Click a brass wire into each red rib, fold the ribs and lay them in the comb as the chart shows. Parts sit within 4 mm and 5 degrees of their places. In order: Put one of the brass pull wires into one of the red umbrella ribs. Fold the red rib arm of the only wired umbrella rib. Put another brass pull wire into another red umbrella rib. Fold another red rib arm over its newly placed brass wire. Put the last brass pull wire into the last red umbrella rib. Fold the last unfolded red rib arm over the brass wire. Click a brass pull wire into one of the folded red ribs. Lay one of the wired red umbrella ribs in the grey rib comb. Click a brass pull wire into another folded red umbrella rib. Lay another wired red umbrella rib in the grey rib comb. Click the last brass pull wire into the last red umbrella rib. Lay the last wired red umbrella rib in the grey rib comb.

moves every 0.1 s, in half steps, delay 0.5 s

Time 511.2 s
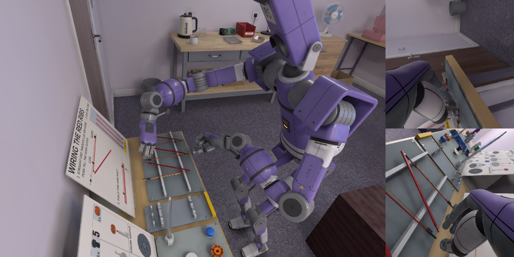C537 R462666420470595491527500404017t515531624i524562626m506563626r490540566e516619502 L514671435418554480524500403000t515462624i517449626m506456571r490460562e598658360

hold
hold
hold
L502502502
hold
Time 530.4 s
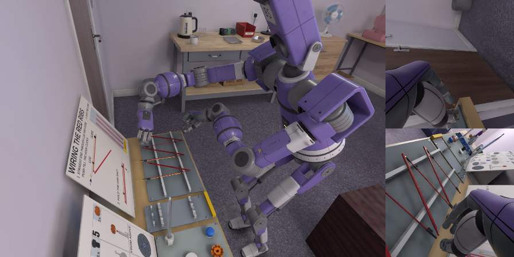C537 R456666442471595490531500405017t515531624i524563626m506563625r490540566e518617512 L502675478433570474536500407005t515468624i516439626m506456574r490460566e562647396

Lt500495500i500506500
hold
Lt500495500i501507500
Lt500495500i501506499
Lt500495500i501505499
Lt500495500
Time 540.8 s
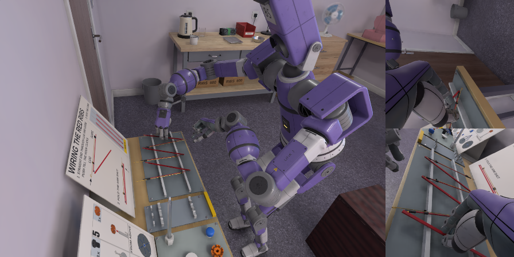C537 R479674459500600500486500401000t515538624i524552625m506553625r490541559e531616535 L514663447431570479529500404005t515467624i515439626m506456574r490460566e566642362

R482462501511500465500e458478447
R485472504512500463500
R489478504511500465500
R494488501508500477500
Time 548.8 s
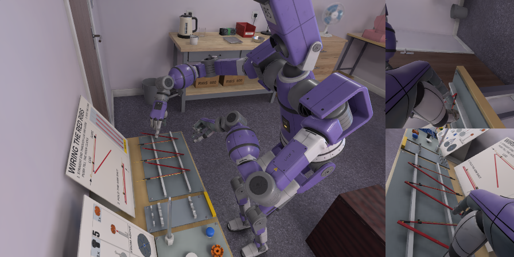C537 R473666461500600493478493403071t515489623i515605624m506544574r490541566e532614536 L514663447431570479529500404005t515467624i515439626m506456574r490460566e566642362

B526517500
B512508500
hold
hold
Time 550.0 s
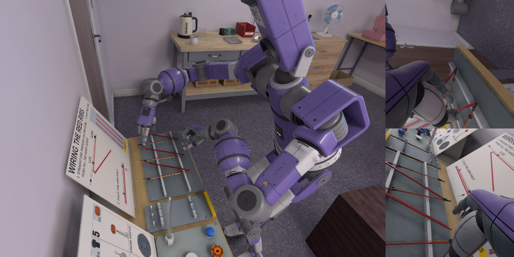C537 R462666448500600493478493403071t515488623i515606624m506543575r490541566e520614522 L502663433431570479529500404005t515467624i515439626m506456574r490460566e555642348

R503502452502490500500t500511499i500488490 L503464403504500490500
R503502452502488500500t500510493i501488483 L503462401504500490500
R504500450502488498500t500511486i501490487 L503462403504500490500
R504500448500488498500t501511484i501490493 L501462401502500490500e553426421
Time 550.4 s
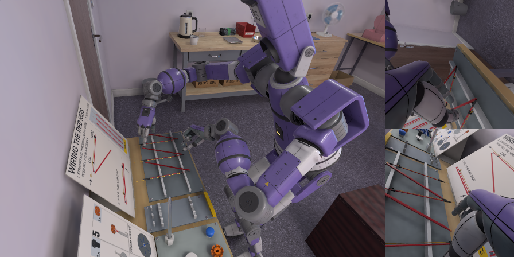C537 R462666445501600493481494402061t515493624i515595625m506543575r490541566e518614520 L503660426433572480529500404005t515467624i515439626m506456574r490460566e557639341

R504502448500490498500t501510489i501490499 L505462402502500490500e560424428
R503502452502490498500t502512495i502488500 L511464405e571430436
R506502450502488498500t501510498i501495500 L517464401501498496500
R504500450502488500500t501510499i500495499 L525468403500498500500
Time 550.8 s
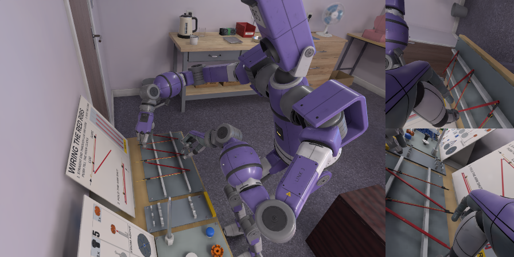C537 R463666435502600495488495401036t515509618i516577609m506543575r490541566e514616513 L503653406438576482528500404005t515467624i515439626m506456574r490460566e565627323

R504500450502488500500 L531468406500500502500
R504502450502488498500t500505500 L538472409499500504500
R504500450502488498500t500500499i501494498m500500499r500500499e485494453 L540472411497500506500
R504500450502488500500t500498500i500499500m500501500r500499500 L540472409497500508500
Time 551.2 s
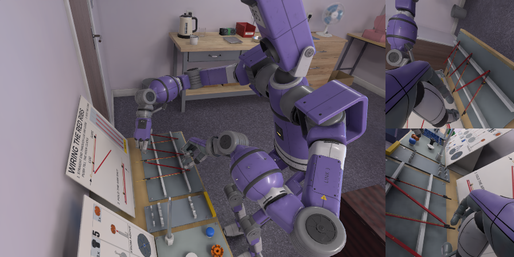C537 R464667424504600496496497400016t517523607i518565608m506543575r490541566e510618504 L505645386441579482529500404005t515467624i515439626m506456574r490460566e580612309

R504500450500490500500t501500500i500499500 L540472409497500508500
R504502450500490498500t501507498i501495498m500500499r500500499 L540474409497500508500
R504502450502488498500t500501500i500501500m500500501r500500501 L540472409497500508500
R505502452502488498500t500500501m500500501r500500501 L540472409499500506500
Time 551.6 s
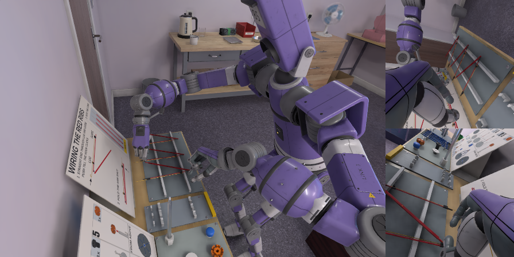C537 R464667414505600498505498400008t517530606i518562607m506543574r490541566e506618494 L513639366439577482529500404005t515467624i515439626m506456574r490460566e603599303

R505504456502490500500m500500501r500500501 L540474411499500506500e578468530
R502510464502492500500 L536476423499500508500
R501516470500494500500 L530480438497500506500
R501520482500496500500 L518490464
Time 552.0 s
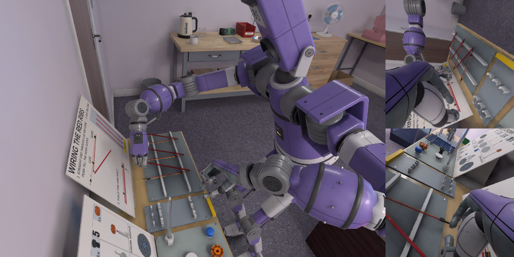C537 R465667403506600500514499401004t518533605i519559606m506543573r490540565e503618482 L521633347435573480529500404005t515467624i515439626m506456574r490460566e625586306

R501522494
R500522500 L500500500500500500500
R500520500
L500500500
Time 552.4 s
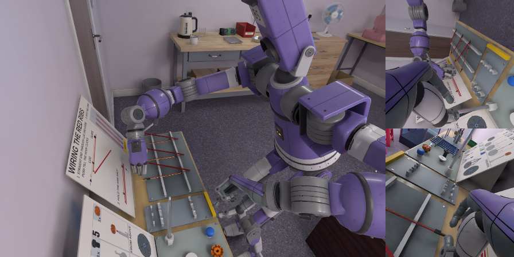C537 R466669395507600501520500402007t518531607i518563607m506544574r490540566e503617473 L528627330431570479529500404005t515467624i515439626m506456574r490460566e639581311

hold
hold
hold
R500508500
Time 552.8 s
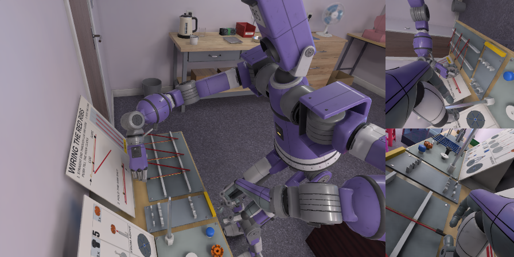C537 R466673395507600501521500402007t518531607i518563607m506544574r490540566e504619471 L529627329431569479529500404005t515467624i515439626m506456574r490460566e640581312

R500516498
R500518498
R500514498500498500500
R500510498
hold
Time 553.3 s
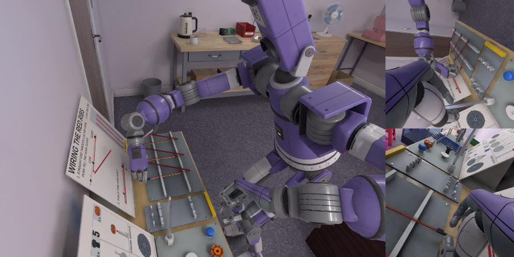C537 R466674395506600501521500402007t518531607i518563607m506544574r490540566e504620470 L529627329431569479529500404005t515467624i515439626m506456574r490460566e640581312

hold
hold
Rt500505500i500496501
hold
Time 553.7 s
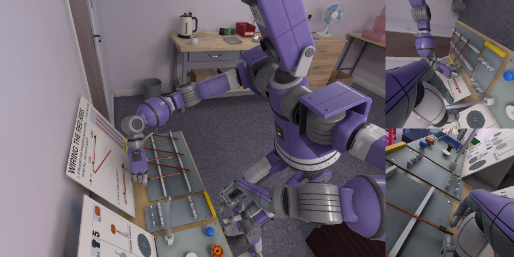C537 R466677394507600501521500402007t518531607i518563607m506544574r490540566e504621469 L529627329431569479529500404005t515467624i515439626m506456574r490460566e640581312

Ri501495500
Ri501494500
Rt500501500i501495500
Rt499501500i500495500
Rt500502499i500496499
Rt500503499
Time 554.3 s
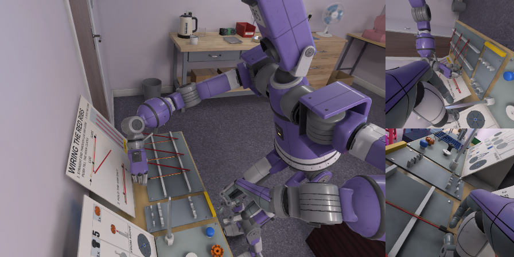C537 R466677394507600501521500402002t518535607i518560608m506543574r490540566e504621469 L529627329431569479529500404005t515467624i515439626m506456574r490460566e640581312

Rt500500499
Rt501502498i501496498m500500498r500500498
Rm500500497r500500497
Rm500500497r500500497
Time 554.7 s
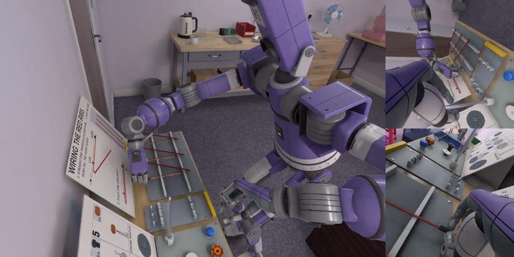C537 R466677394507600501521500402000t517537607i519554608m506543574r490540566e504621469 L529627329431569479529500404005t515467624i515439626m506456574r490460566e640581312

Rt500503499m500500497r500500497
Rm500500497r500500497
R500498500499500504500m500500497
R500496500496502512500
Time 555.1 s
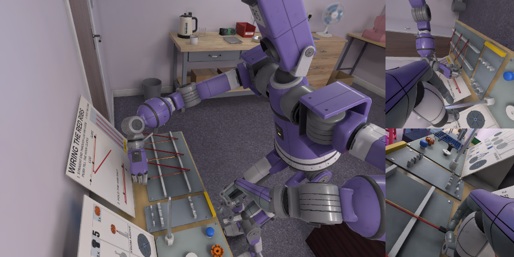C537 R466677394507600501521500402000t518537606i519552608m506543573r490540565e504621469 L529627329431569479529500404005t515467624i515439626m506456574r490460566e640581312

R502496502496502516500m500501498r500501498
R506498503493500517500e500502540
R508500503496500514500
R508500503497500508500
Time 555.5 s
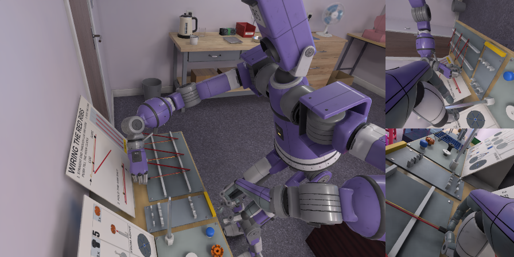C537 R466677394506600501521500402000t518537606i519552608m506543569r490540561e504621469 L529627329431569479529500404005t515467624i515439626m506456574r490460566e640581312

R508500501
R508500501
R510500502
R512502504
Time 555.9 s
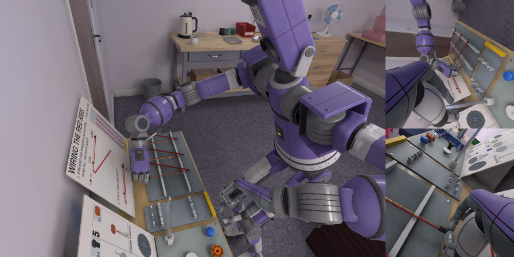C537 R466677394495600498521499402000t518537606i519552608m506544567r490541559e504621477 L529627329431569479529500404005t515467624i515439626m506456574r490460566e640581312

R514502504
Rr500501500
Ri501495497
Rt500502499
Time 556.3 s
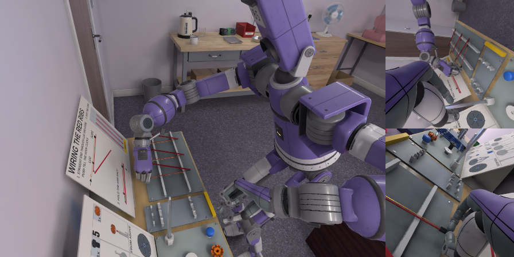C537 R467676394493600497520498402000t517537606i519552608m506544567r490541559e505622479 L529627329431569479529500404005t515467624i515439626m506456574r490460566e640581312

hold
hold
R504502499t500499501i500498498
R500502498t499491503i499509500m500500502r500499503
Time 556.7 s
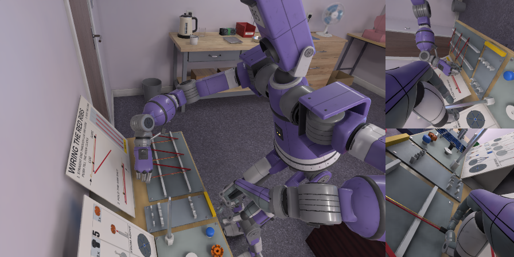C537 R467676395493600497520498402000t518539605i519552609m506544567r490542559e505622479 L529627329431569479529500404005t515467624i515439626m506456574r490460566e640581312

R498500498t497482503i497520500m500501504r500499505
Rt498479501i497523499m500499507r500499506
Ri498517499m500498504
Rm500499503
R500494500
R502486500
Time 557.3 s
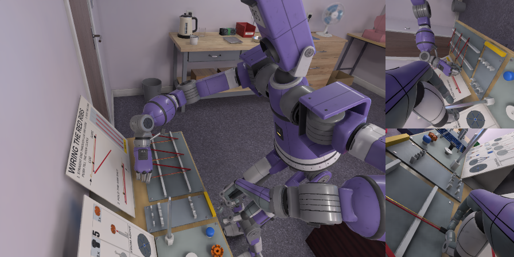C537 R467676394493600497521499402001t517535607i519557608m506544568r490541561e505622478 L529627329431569479529500404005t515467624i515439626m506456574r490460566e640581312

R510478504
R521474509500502498500
R541480521501506496500
R562488530503510494500
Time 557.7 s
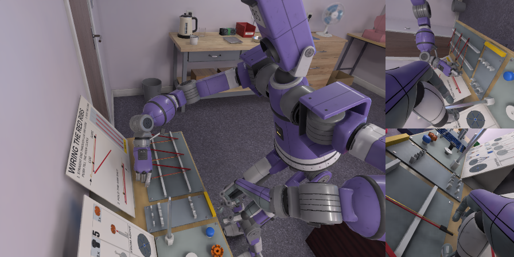C537 R467676394493600497521499402028t515517607i516578608m506543573r490541565e505622478 L529627329431569479529500404005t515467624i515439626m506456574r490460566e640581312

R575496538503512494500
R579498539501512494500
R575498536501512494500e517498561
R566500531501510494500
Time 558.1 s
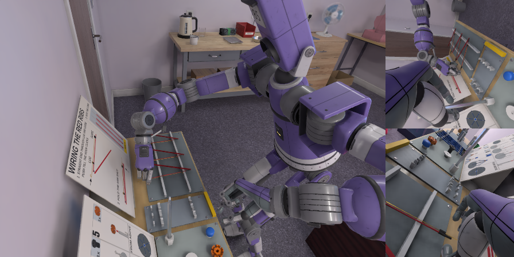C537 R470672396494600497520499402029t515517607i516578608m506543574r490541565e505621484 L529627329431569479529500404005t515467624i515439626m506456574r490460566e640581312

R547510522501506494500
R528520513501504496500
R513516506
hold
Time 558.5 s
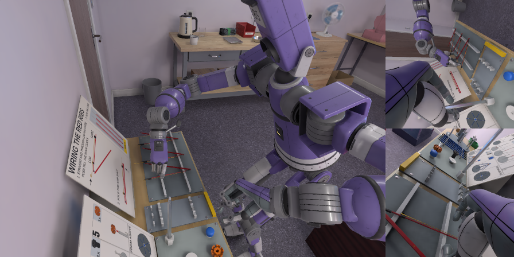C537 R486671403497600499511499401029t515517607i516578608m506543574r490541565e509621498 L529627329431569479529500404005t515467624i515439626m506456574r490460566e640581312

hold
R500510500500496500500
R498520502500494500500
R498524502500492500500
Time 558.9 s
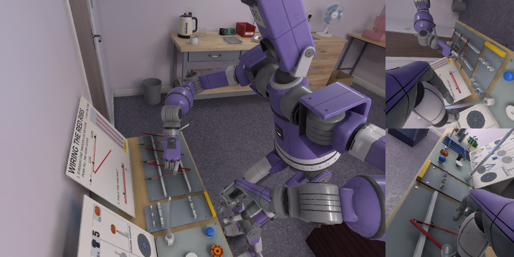C537 R495673407500600500506500400029t515517607i516578608m506543574r490541565e511622502 L529627329431569479529500404005t515467624i515439626m506456574r490460566e640581312

R498518502500494500500
R498510500
R498504500
hold
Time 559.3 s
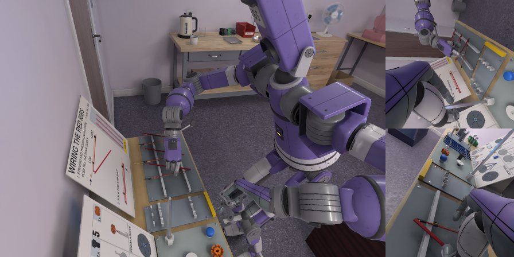C537 R495674407500600500508500400029t515517607i516578608m506543574r490541565e511623502 L529627329431569479529500404005t515467624i515439626m506456574r490460566e640581312

hold
Rt502507499i501494500
Rt502512499i501489500
Rt502512499i502488500
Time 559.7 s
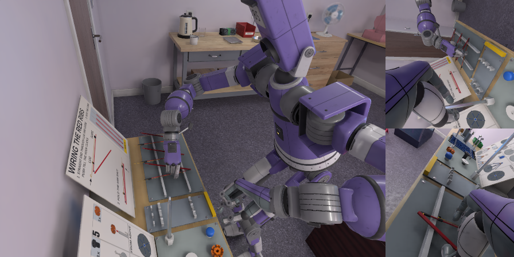C537 R494678407500600500511500401029t515517607i516578608m506543574r490541565e511624501 L529627329431569479529500404005t515467624i515439626m506456574r490460566e640581312

Rt501507500i501490500
Rt500503500i500495500
Rt500502500i500497500
Rt499496499i500497499
Rt500503497i502490496m500500498r500500498
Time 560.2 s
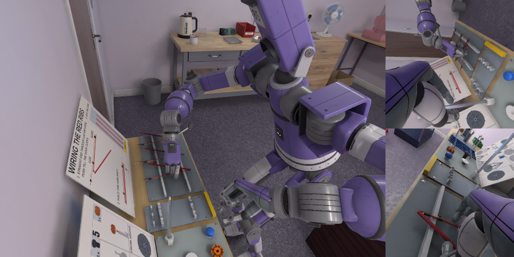C537 R494678407500600500511500401017t517525606i517570608m506543574r490541565e511624501 L529627329431569479529500404005t515467624i515439626m506456574r490460566e640581312

Rt500502500i500499500m500500501r500500501
Rt501504499i501497499m500500499r500499500
R498500500t500501501i499505502m500500501r500500501
R494500499t500500501
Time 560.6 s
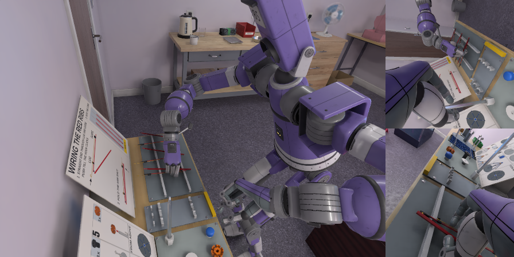C537 R494678407500600500511500401008t517531606i518563608m506543574r490541565e511624501 L529627329431569479529500404005t515467624i515439626m506456574r490460566e640581312

R490500498m500500501
R486500498
R482500497
R478498499
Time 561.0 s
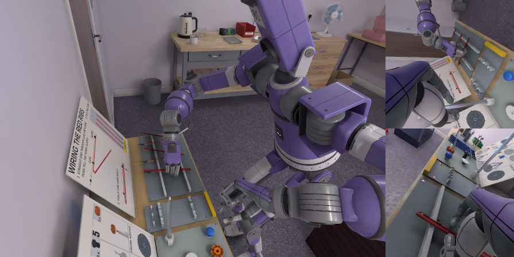C537 R494678407500600500511500401003t518533605i519558606m506543573r490540565e511624501 L529627329431569479529500404005t515467624i515439626m506456574r490460566e640581312

R478498497
R478500497
R480500497
R480500499
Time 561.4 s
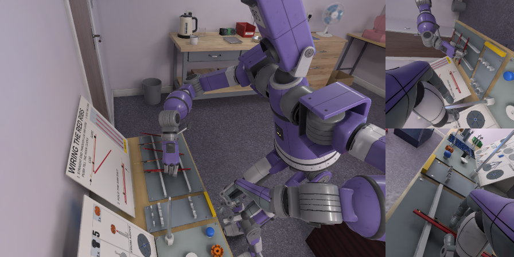C537 R492678407500600500511500401005t517532606i518562608m506543574r490541566e511624500 L529627329431569479529500404005t515467624i515439626m506456574r490460566e640581312

R486500500
R494500499
hold
hold
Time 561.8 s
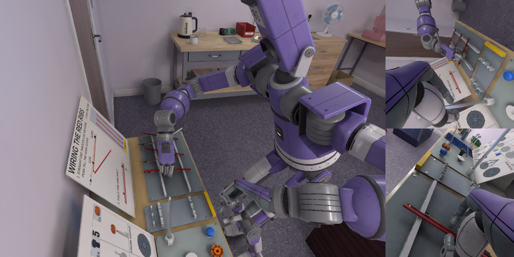C537 R487678407500600500511500401005t517532606i518562608m506543574r490541566e510624498 L529627329431569479529500404005t515467624i515439626m506456574r490460566e640581312

hold
R502502502t500505500i500495500
R501502504500498500500
R501500504i501495500
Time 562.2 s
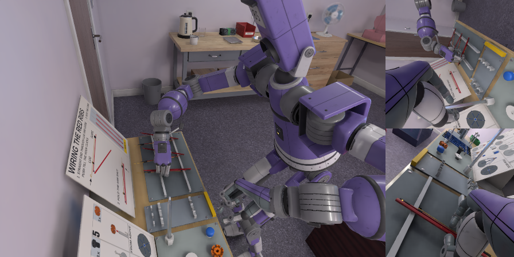C537 R485677406500600500511500401005t517532606i518562608m506543574r490541566e510624497 L529627329431569479529500404005t515467624i515439626m506456574r490460566e640581312

Rt500498500i500499500
Rt500499499i500498498m500500498r500500499
Rm500500497r500500497
Rt500501499i500498499m500500497
Ri500498500m500500497r500500497
Rm500500497
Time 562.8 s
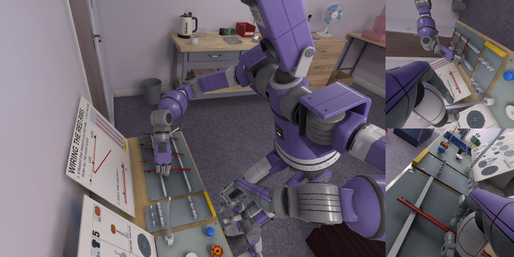C537 R485677407500600499512500401000t517536607i518558608m506543574r490541566e510624498 L529627329431569479529500404005t515467624i515439626m506456574r490460566e640581312

Rt500502500r500501498
Ri500498499
hold
hold
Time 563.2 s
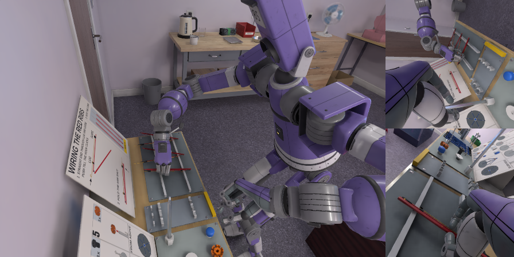C537 R485678407500600500512500401001t517535606i518557607m507543571r490541563e510624498 L529627329431569479529500404005t515467624i515439626m506456574r490460566e640581312

hold
hold
hold
R500498500489498492500
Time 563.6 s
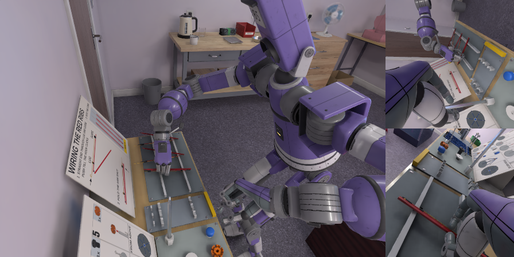C537 R485677407500600500512500401000t517535606i518557608m507543568r490542561e510624498 L529627329431569479529500404005t515467624i515439626m506456574r490460566e640581312

R500494502478498486500
R499488504471498481500
R497482504470498483500
R497478504472498484500
R498474500474498484500e511510508
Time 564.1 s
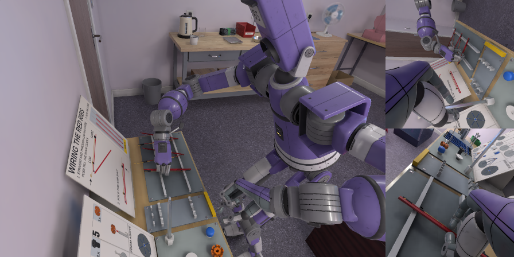C537 R485677407501600497512497401000t517536606i518557608m507543568r490542561e510624498 L529627329431569479529500404005t515467624i515439626m506456574r490460566e640581312

R505472483483498489500e501502496
R514474462492498497500e491498480
R526484435498496500500e484502459
R531494418500494500500
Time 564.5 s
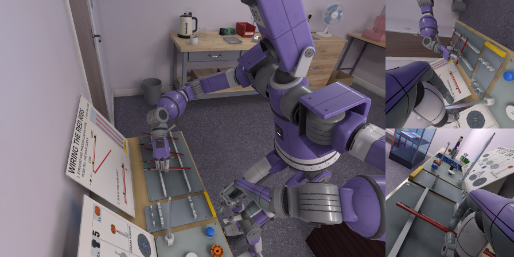C537 R486674407513596477512476404000t517536606i519557608m507543568r490542561e514628502 L529627329431569479529500404005t515467624i515439626m506456574r490460566e640581312

R535502406500494500500
R535502404500494500500
R535502408500494500500
R535500406500494500500e490500420
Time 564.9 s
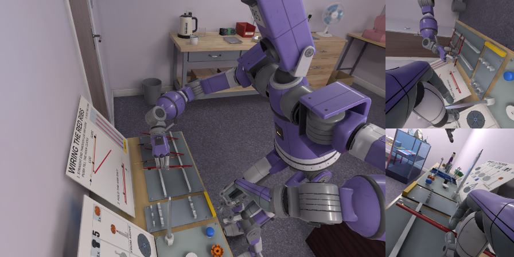C537 R488669399518594470513467406000t517536606i519557608m507543568r490542561e513628498 L529627329431569479529500404005t515467624i515439626m506456574r490460566e640581312

R535502406500494502500e493496418
R535500408500494502500
R530504422500494500500
R524506435500496500500
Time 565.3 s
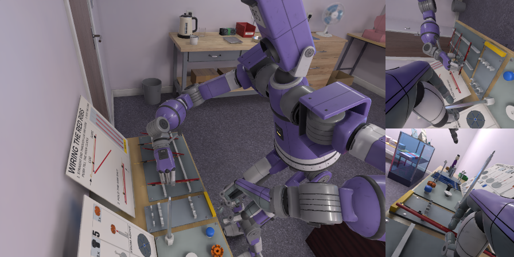C537 R495669380520594471517467407000t517536606i519557608m507543568r490542561e510631482 L529627329431569479529500404005t515467624i515439626m506456574r490460566e640581312

R515518458
R507524479
R503520494
hold
